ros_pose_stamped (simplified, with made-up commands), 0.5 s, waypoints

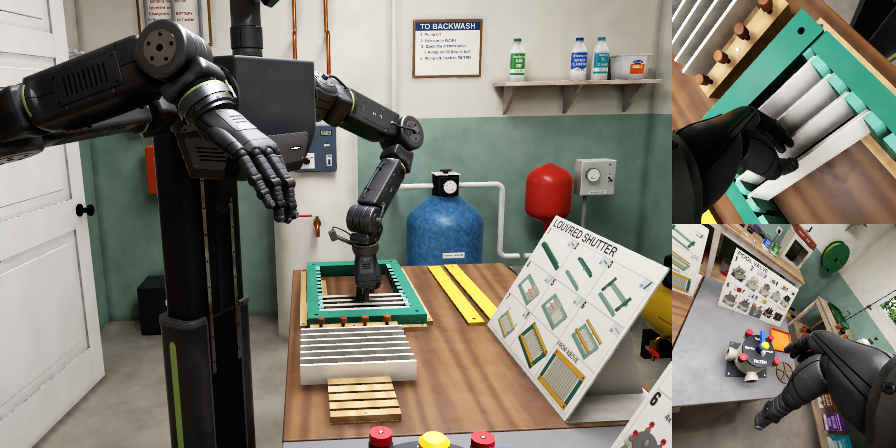R 400 -440 413, 0 0 -100, 100 0 0, 81, tips 13 -10 103, 18 89 104, 3 90 105, -11 90 102, -24 88 86. L 155 282 51, -35 56 -75, -45 61 66, 14, tips 12 -25 105, 19 -51 105, 5 -51 103, -9 -35 50, -18 -34 46. Base. Camera 820 -969 539, -49 84 -21, 86 50 -2
right_pose: {position: {x: 0.4001, y: -0.4396, z: 0.4134}, orientation: {x: -0.707, y: -0.707, z: 0.001, w: 0.001}}
right_gripper: {position: 0.0806}
right_thumb: {thumb_x: 0.0126, thumb_y: -0.0104, thumb_z: 0.1033}
right_index: {index_x: 0.0177, index_y: 0.0890, index_z: 0.1043}
right_middle: {middle_x: 0.0033, middle_y: 0.0896, middle_z: 0.1053}
right_ring: {ring_x: -0.0105, ring_y: 0.0899, ring_z: 0.1022}
right_little: {little_x: -0.0237, little_y: 0.0878, little_z: 0.0858}
left_pose: {position: {x: 0.1548, y: 0.2815, z: 0.0514}, orientation: {x: 0.284, y: -0.892, z: -0.341, w: 0.088}}
left_gripper: {position: 0.0136}
left_thumb: {thumb_x: 0.0120, thumb_y: -0.0249, thumb_z: 0.1045}
left_index: {index_x: 0.0195, index_y: -0.0508, index_z: 0.1050}
left_middle: {middle_x: 0.0047, middle_y: -0.0513, middle_z: 0.1032}
left_ring: {ring_x: -0.0085, ring_y: -0.0348, ring_z: 0.0501}
left_little: {little_x: -0.0184, little_y: -0.0336, little_z: 0.0456}
base: {forward: 0.0000, left: 0.0000, turn_left: 0.000}

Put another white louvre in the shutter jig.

right_pose: {position: {x: 0.4003, y: -0.4396, z: 0.4133}, orientation: {x: -0.707, y: -0.707, z: 0.001, w: 0.000}}
left_pose: {position: {x: 0.1549, y: 0.2815, z: 0.0657}, orientation: {x: 0.284, y: -0.892, z: -0.341, w: 0.088}}
left_gripper: {position: 0.0196}
left_thumb: {thumb_x: 0.0130, thumb_y: -0.0256, thumb_z: 0.1045}
left_index: {index_x: 0.0205, index_y: -0.0549, index_z: 0.1050}
left_middle: {middle_x: 0.0057, middle_y: -0.0606, middle_z: 0.1071}
left_ring: {ring_x: -0.0085, ring_y: -0.0341, ring_z: 0.0538}
left_little: {little_x: -0.0179, little_y: -0.0319, little_z: 0.0488}
base: {forward: 0.0001, left: 0.0000, turn_left: 0.000}
